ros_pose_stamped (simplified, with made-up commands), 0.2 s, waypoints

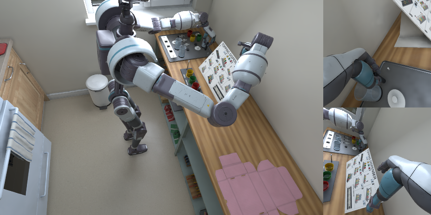R 724 -194 1230, 1 -1 -100, 64 77 0, 119, tips 21 -14 152, 30 130 154, 6 130 155. L 854 357 933, 0 1 -100, -72 69 0, 8, tips 21 -44 152, 31 -71 155, 5 -73 154. Base. Camera -134 -870 2012, 24 51 -83, 94 -34 7
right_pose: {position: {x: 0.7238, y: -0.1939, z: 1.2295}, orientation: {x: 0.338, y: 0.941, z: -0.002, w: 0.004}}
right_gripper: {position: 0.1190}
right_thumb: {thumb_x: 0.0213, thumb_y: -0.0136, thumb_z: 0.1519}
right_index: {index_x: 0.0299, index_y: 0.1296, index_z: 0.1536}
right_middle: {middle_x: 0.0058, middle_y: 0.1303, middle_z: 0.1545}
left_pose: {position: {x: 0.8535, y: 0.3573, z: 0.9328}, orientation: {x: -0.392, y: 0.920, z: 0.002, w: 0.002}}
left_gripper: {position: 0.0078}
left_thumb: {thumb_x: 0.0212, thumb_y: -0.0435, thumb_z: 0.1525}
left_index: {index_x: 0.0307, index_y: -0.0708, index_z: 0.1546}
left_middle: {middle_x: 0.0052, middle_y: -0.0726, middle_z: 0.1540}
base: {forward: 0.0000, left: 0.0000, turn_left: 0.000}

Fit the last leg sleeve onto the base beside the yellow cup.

right_pose: {position: {x: 0.7236, y: -0.1941, z: 1.2298}, orientation: {x: 0.338, y: 0.941, z: -0.002, w: 0.004}}
right_thumb: {thumb_x: 0.0212, thumb_y: -0.0135, thumb_z: 0.1519}
right_index: {index_x: 0.0300, index_y: 0.1295, index_z: 0.1536}
left_pose: {position: {x: 0.8461, y: 0.3518, z: 0.9568}, orientation: {x: -0.388, y: 0.922, z: 0.002, w: 0.002}}
left_gripper: {position: 0.0000}
left_thumb: {thumb_x: 0.0234, thumb_y: -0.0594, thumb_z: 0.1477}
left_index: {index_x: 0.0299, index_y: -0.0605, index_z: 0.1511}
left_middle: {middle_x: 0.0057, middle_y: -0.0669, middle_z: 0.1516}
base: {forward: -0.0001, left: 0.0001, turn_left: 0.000}
